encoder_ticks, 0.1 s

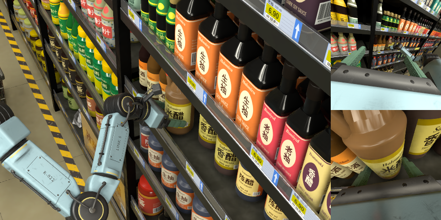R joints -19 50 36 124 21 -76 -138, 383 -602 347, 64 -55 -54, -65 -76 1, 87. L joints 52 23 -6 137 -92 75 10, 323 62 632, 24 -97 -7, -97 -24 0, 110. Torso joints 445. Camera -690 -909 1356, 71 22 -66, 31 -95 1
1832,2617,2453,3459,2289,1183,477,87,2643,2312,1982,3608,1007,2905,2167,110,445

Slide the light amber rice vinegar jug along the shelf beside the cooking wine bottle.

1824,2609,2454,3479,2281,1175,483,77,2642,2313,1983,3608,1008,2905,2167,110,445
